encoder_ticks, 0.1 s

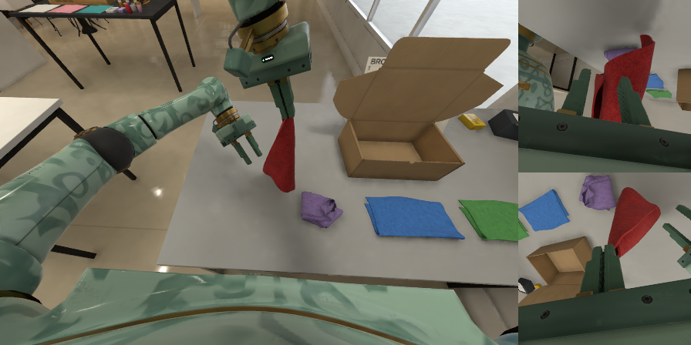R joints 131 2 -111 85 -99 122 -142, 423 -37 364, -4 -37 -93, 13 92 -37, 3. L joints 72 19 -72 62 149 -110 -58, 473 40 154, -50 -55 -66, 74 -67 0, 35. Torso joints 353. Base. Head 3 56. Camera 132 4 577, 56 3 -83, 5 -100 0
3539,2069,789,3010,922,3441,432,3,2869,2268,1230,2758,3746,800,1385,35,353,0,0,2048,2082,2687

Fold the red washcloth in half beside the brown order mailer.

3540,2068,788,3009,922,3442,431,0,2869,2268,1230,2758,3746,800,1385,35,353,0,0,2048,2082,2686
